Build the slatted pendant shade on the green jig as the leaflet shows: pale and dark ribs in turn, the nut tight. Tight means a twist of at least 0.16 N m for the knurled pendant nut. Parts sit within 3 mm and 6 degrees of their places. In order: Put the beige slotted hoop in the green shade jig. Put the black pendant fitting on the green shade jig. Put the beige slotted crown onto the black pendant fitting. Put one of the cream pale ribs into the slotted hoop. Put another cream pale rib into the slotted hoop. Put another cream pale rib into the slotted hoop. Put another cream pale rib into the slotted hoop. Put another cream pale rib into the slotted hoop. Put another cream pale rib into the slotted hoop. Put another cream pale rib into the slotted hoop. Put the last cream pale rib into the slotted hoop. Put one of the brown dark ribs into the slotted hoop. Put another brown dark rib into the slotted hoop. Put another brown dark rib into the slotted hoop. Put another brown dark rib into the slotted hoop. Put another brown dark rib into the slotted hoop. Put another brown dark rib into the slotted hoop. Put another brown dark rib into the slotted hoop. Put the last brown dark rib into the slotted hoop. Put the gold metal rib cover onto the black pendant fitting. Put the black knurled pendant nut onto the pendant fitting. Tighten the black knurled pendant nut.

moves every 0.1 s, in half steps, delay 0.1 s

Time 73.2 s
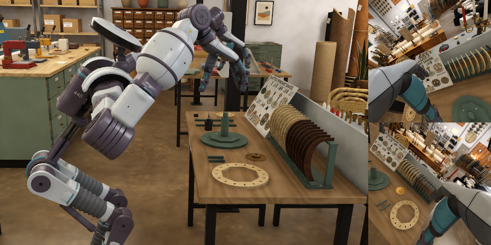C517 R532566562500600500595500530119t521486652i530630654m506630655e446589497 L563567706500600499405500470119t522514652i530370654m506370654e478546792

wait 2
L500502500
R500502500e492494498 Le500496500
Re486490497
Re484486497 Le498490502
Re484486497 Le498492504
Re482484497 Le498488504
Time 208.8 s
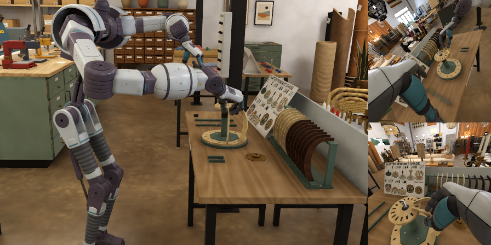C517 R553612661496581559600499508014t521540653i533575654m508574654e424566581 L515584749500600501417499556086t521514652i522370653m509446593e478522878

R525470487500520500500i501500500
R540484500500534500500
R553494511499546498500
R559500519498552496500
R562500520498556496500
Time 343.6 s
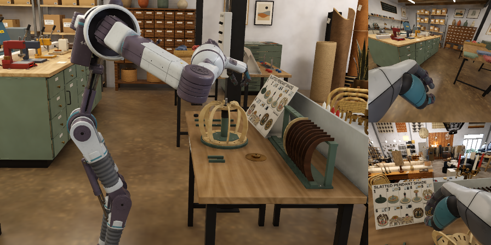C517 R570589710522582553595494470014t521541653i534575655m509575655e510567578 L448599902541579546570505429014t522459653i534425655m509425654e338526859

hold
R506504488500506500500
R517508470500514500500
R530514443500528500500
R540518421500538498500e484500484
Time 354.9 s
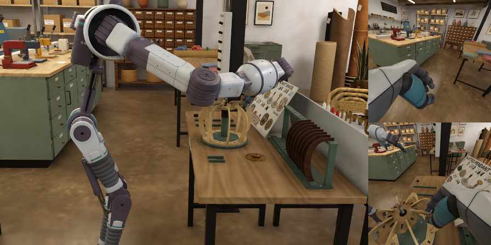C517 R576610686446584500510506599002t520547653i531567653m506570656e518573592 L448599902541579546570505429014t522459653i534425655m509425654e338526859

hold
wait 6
R500500502498498500500
hold
hold
R500500500500498500500
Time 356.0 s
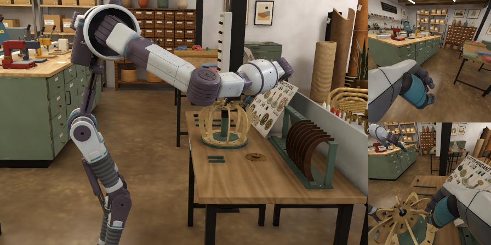C517 R576610686447585499509507599002t520547653i531567653m506570656e518573592 L448599902541579546570505429014t522459653i534425655m509425654e338526859

hold
R500500502500498500500
hold
hold
hold
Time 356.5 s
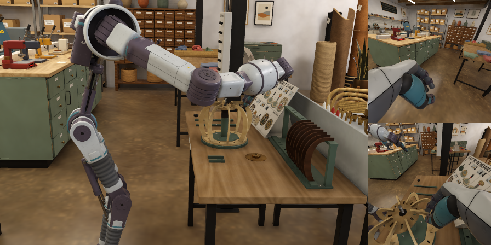C517 R576611686447585498508507599002t520547653i531567653m506570656e519573593 L448599902541579546570505429014t522459653i534425655m509425654e338526859

hold
hold
hold
hold
R500500498
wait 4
R500502500
R500504500
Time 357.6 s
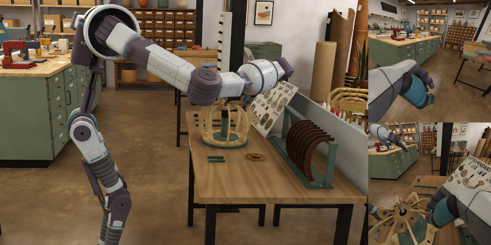C517 R576611686447585498508507599002t520547653i531567653m506570656e519573593 L448599902541579546570505429014t522459653i534425655m509425654e338526859

R500504500
R500504500
R500504500
R500504500
hold
R500504500
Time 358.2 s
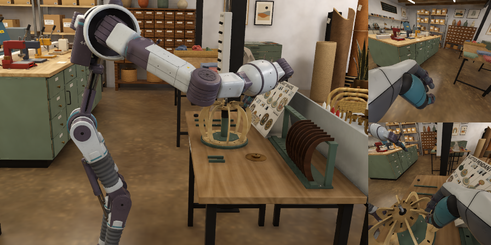C517 R576611686447585498508507599001t520547653i531567653m506570656e518573593 L448599902541579546570505429014t522459653i534425655m509425654e338526859

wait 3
R498500500
R498498500
R500496498
R502494498
R500494500
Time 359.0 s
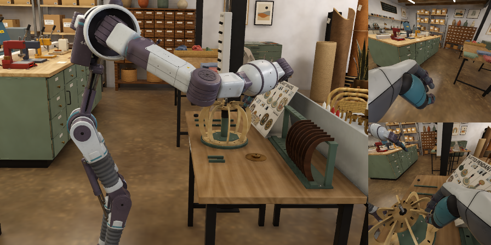C517 R576611686447585498508507599002t520546654i531566653m506570656e518573593 L448599902541579546570505429014t522459653i534425655m509425654e338526859

hold
hold
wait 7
R500500500500502498500
hold
hold
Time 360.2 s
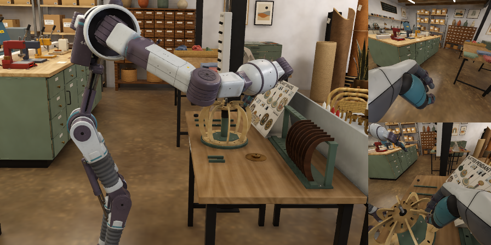C517 R576610686447585499509507599002t520546654i531566653m506570656e518573592 L448599902541579546570505429014t522459653i534425655m509425654e338526859

R500500500502500500500
hold
hold
hold
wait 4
R500500500500498498500
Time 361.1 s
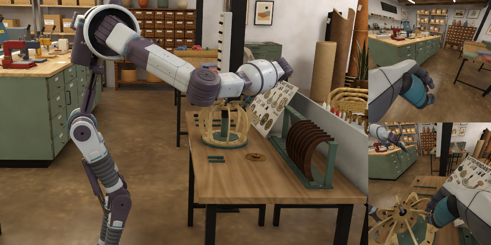C517 R576610686447585500509506599002t520546654i531566653m506570656e518573592 L448599902541579546570505429014t522459653i534425655m509425654e338526859

hold
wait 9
R498500500
hold
hold
R500502498
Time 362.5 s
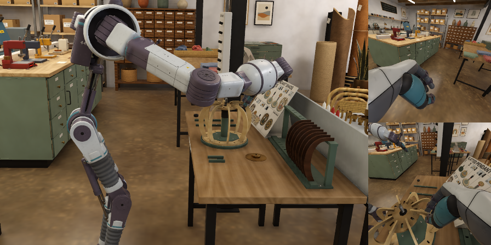C517 R576611686448585499508506599002t520546654i531566653m506570656e518573592 L448599902541579546570505429014t522459653i534425655m509425654e338526859

R500504500
R500504500
R500504500
hold
R500504500
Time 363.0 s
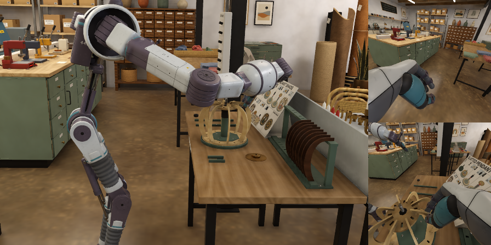C517 R576611686448585499508506599002t520546654i531566653m506570656e518574592 L448599902541579546570505429014t522459653i534425655m509425654e338526859

hold
R500504500
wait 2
R500502500
R500500500
R500498500
R500496500
R500494500
hold
R500498500
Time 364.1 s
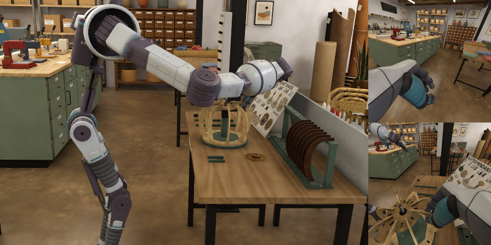C517 R576611686448585499508506599002t520546654i531566653m506570656e518573592 L448599902541579546570505429014t522459653i534425655m509425654e338526859

hold
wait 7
R500500502500498500500
hold
hold
hold
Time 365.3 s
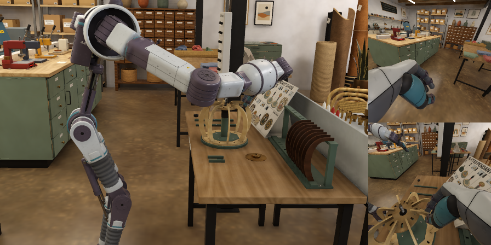C517 R576611686448585499507506600002t520546654i531566653m506570656e518573592 L448599902541579546570505429014t522459653i534425655m509425654e338526859

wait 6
R500502500
R500504500
R500504500
R500504500
R500504500
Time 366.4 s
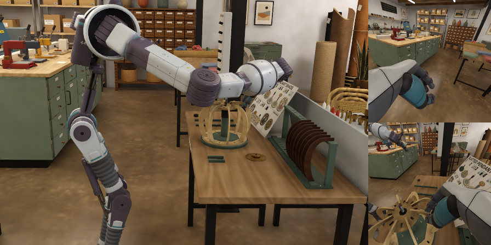C517 R576611686448585499507506600002t520546654i531566653m506570656e518574592 L448599902541579546570505429014t522459653i534425655m509425654e338526859

R500504500
R500502500
R500502500
hold
hold
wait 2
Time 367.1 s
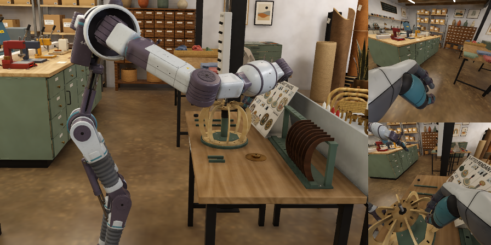C517 R576612686448585499507506600002t520546654i531566653m506570656e518574593 L448599902541579546570505429014t522459653i534425655m509425654e338526859

R500502500
R500506500
R500508500
R500506500
R500504500
hold
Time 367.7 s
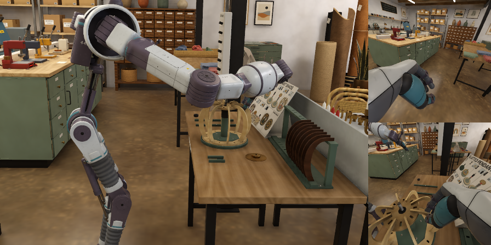C517 R576613686448585499507506600002t520546654i531566653m506570656e518574593 L448599902541579546570505429014t522459653i534425655m509425654e338526859

hold
hold
R500502500
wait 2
Rt500502499i500498499m500499499
Rt500499500i500499500m500499500
R498500498i500501500m500501500
hold
Rt500499500i500502500m500502500
Rm500502500
Rt500495500i500505500m500505500
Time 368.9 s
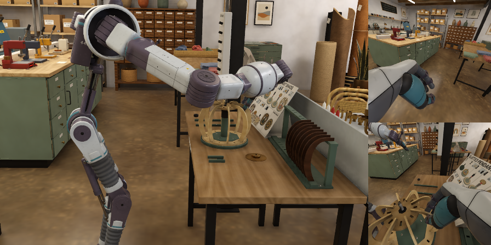C517 R576613686448585499507506600005t520544654i531568653m506571655e518575592 L448599902541579546570505429014t522459653i534425655m509425654e338526859

Rt501496500i501506501m501504500
Ri502505501m502502500
R504496500m502500499
R510484500
R518474494500504500500
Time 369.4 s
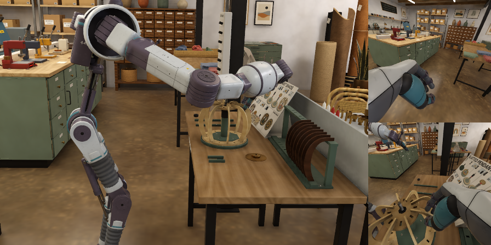C517 R577612686448585499507506600014t521540654i533574654m508575655e518574593 L448599902541579546570505429014t522459653i534425655m509425654e338526859

R525470479500516500500t501500500e499478480
R527476457500530500500
R526486431502546500500i501501500
R524496415504556500500
R522500407504560500500
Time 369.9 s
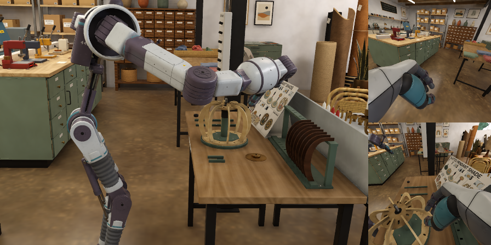C517 R584607674450585515538506593014t521540654i534575654m509575654e510570579 L448599902541579546570505429014t522459653i534425655m509425654e338526859

R522500409504562498500
R520502413504564498500e417460404
R520502415504562498500e416450412
R520500413504562498500
R520500413504562496500
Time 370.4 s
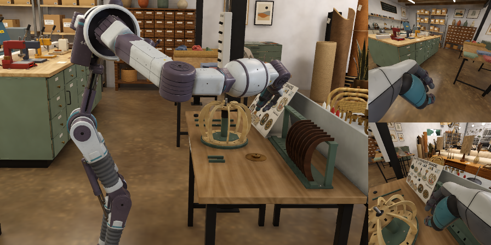C517 R590607654464585540578503563015t521540654i534575654m509575654e494562560 L448599902541579546570505429014t522459653i534425655m509425654e338526859

R518504412502562496500
R518502414502562496500
R518502414502564496500
R518504418502562496500
R516502426502556496500
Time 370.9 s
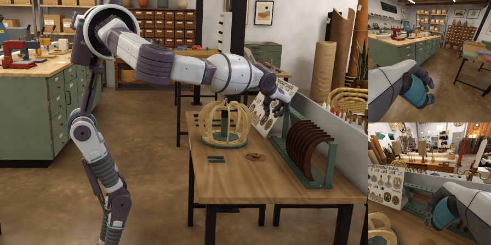C517 R596607632494584554599500511015t521540654i534575654m509575654e476546545 L448599902541579546570505429014t522459653i534425655m509425654e338526859

R514502432500552496500
R514502434500550496500
R516502434500550496500
R518500434498552498500
R518500428498556498500
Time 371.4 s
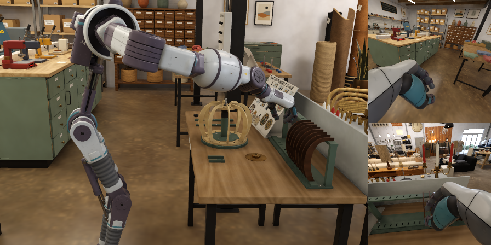C517 R601608614521583552594498465015t521540654i534575654m509575654e468535540 L448599902541579546570505429014t522459653i534425655m509425654e338526859

R520500425498560496500
R522502421498564494500
R522502423498564496500
R522502425496562496500
R522502425496562498500
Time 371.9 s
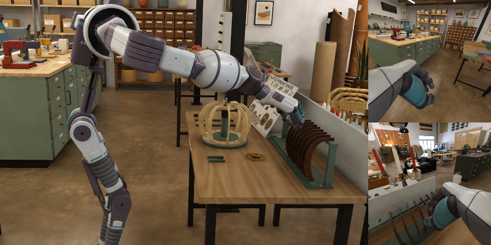C517 R608607591548582530558496419015t521540654i534575654m509575654e469538541 L448599902541579546570505429014t522459653i534425655m509425654e338526859

R524504425496564498500e537550521
R524504425496564498500
R524502429494562498500
R522502437496554500500
R515506456496540500500
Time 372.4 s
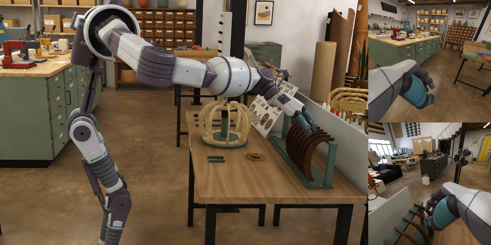C517 R615608570558582500509494401015t521540654i534575654m509575654e479551547 L448599902541579546570505429014t522459653i534425655m509425654e338526859

R509502474496524500500
R502502490496512500500
R500500496
hold
hold
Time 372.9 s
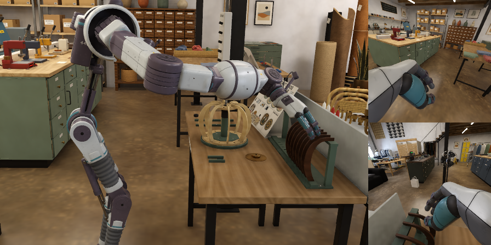C517 R616608566558581492497492400015t521540654i534575654m509575654e482554550 L448599902541579546570505429014t522459653i534425655m509425654e338526859

hold
R502506500
R504512498
R508522498
R512526496500502498500
R516528494
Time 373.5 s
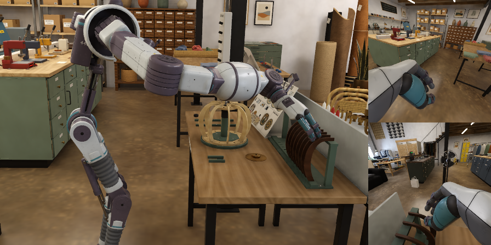C517 R617611566558581491497491400015t521540654i534575654m509575654e483557551 L448599902541579546570505429014t522459653i534425655m509425654e338526859

R516526492
R512518494
R506510496
R502504500
R500502500
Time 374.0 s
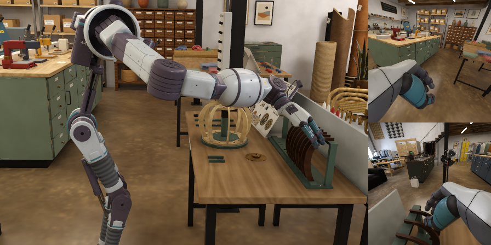C517 R620616564558581491496492400015t521540654i534575654m509575654e485560553 L448599902541579546570505429014t522459653i534425655m509425654e338526859

hold
hold
Rt500507499i498497500m498495499
hold
Rt501507499i498497500m499495499
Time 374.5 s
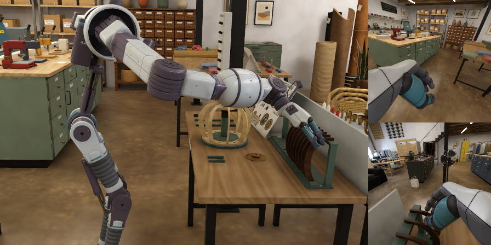C517 R620616564558581491496491400009t522544653i533574654m507572654e485560553 L448599902541579546570505429014t522459653i534425655m509425654e338526859

Rt501505500i498497500m499495499
Rt501507499i498497500m499495499
Rt500508499i498496500m499495499
Rt501511498i499495499m499494498
Rt501512497i500495499m500493497
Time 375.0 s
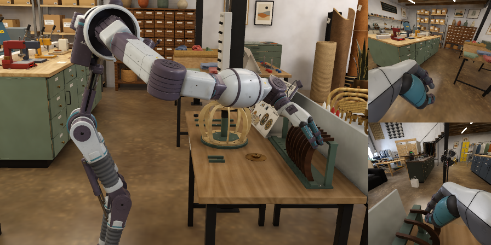C517 R620616565558581491496491400002t521547654i530569655m505570655e485560553 L448599902541579546570505429014t522459653i534425655m509425654e338526859

Rt500509497i500494498
Rt499506497i500493497m502493496
hold
hold
R500498500
R500494500
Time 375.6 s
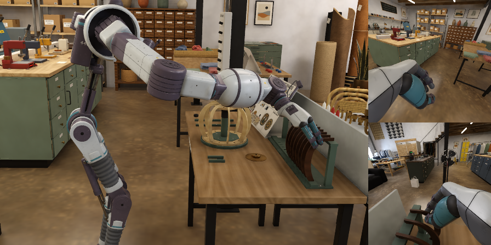C517 R620616564558581491496491400001t521546653i530567654m506568653e485560553 L448599902541579546570505429014t522459653i534425655m509425654e338526859

R500488500
R500484498
R500482500
R500482500
R500486500t500506498i499498499m499498499
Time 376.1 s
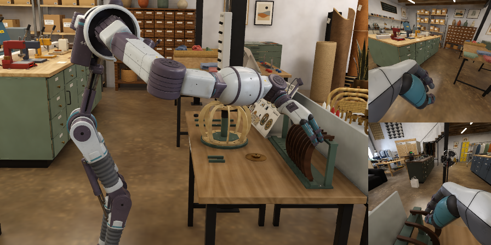C517 R620613564558581491496491400001t521546653i530566653m506567653e485559553 L448599902541579546570505429014t522459653i534425655m509425654e338526859

R500492500t500511497i499497499m499497499
Rt500512497i499496499m499495499
Ri500495499m500495499
Rt501514496m501494498
Rt501515495i501492497
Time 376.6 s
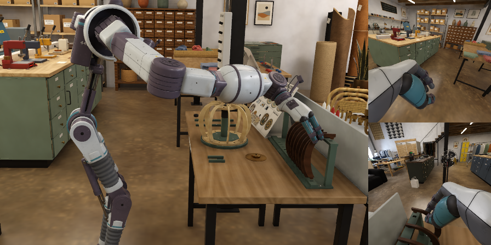C517 R620611564558581491496491400000t521546654i529568654m505566653e485558553 L448599902541579546570505429014t522459653i534425655m509425654e338526859

R498500500
R484494498502498500500
R466486495504496500500
R444476494504490498500
R428472500506484498500
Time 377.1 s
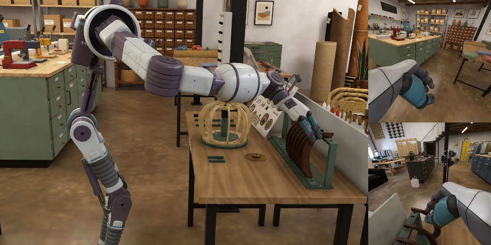C517 R617610564558581493498493400000t521547654i531567654m506567654e482555550 L449599902541579546570505429014t522459653i534425655m509425654e338526859

R430470514508478500500
R441474532508470500500
R460484557506460502500
R476490573504452502500
R490492590502444502500
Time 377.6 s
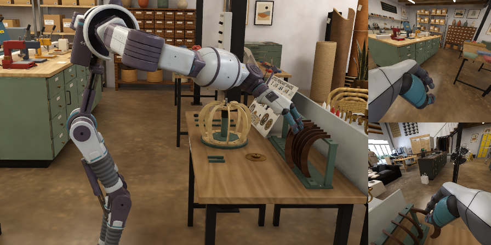C517 R601603571559580510520497402000t521547654i531567654m506567654e466533540 L448599902541579546570505429014t522459653i534425655m509425654e338526859

R497494598502440502500
R499494602502438500500
R501494602502438500500
R503494604502438500500
R503494606502440500500
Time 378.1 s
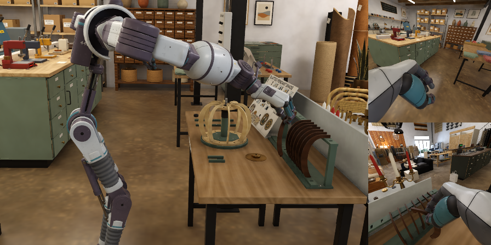C517 R599602597545581538566498425000t521547654i531567654m506567654e463527538 L448599902541579546570505429014t522459653i534425655m509425654e338526859

R503494606502440500500
R503496604502438500500
R505494600502440500500
R505494598502444500500e541552521
R505494600502444500500e549556527
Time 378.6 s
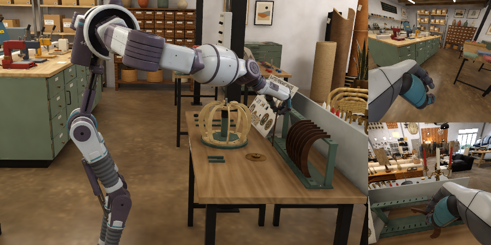C517 R599601626519581555595499470000t521547654i531567654m506567654e468537541 L448599902541579546570505429014t522459653i534425655m509425654e338526859

R507492604502442500500e557568536
R503496604502440500500
R501496604502440500500
R493498598502440500500
R484504590502438500500
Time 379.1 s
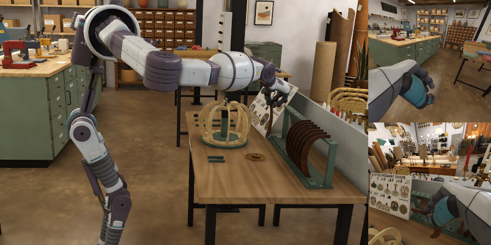C517 R598599652489581557598499521000t521547654i531567654m506567654e483554551 L448599902541579546570506429014t522459653i534425655m509425654e338526859

R474508575502438500500
R466512565502440500500
R459516553502440502500
R449522543500440502500
R445524535500442500500e539524549
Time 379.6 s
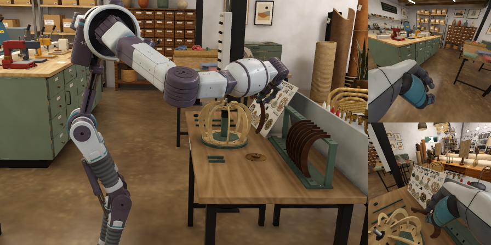C517 R588602671458581542569498573000t521547654i531567654m506567654e500571569 L448599902541579546570506429014t522459653i534425655m509425654e338526859

R443526530500444502500e535520547
R453520525500454502500e529516541
R468516517500468502500
R484508508500482502500
R494502502
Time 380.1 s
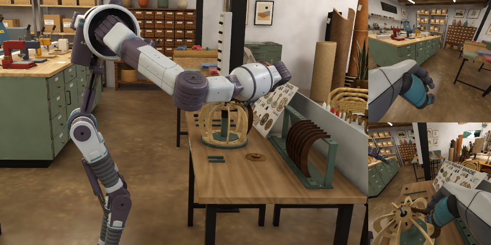C517 R576608677445581523535498594000t521547654i531567654m506567654e506574577 L448599902541579546570505429014t522459653i534425655m509425654e338526859

hold
hold
hold
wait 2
R500502500
R498504500500500498500
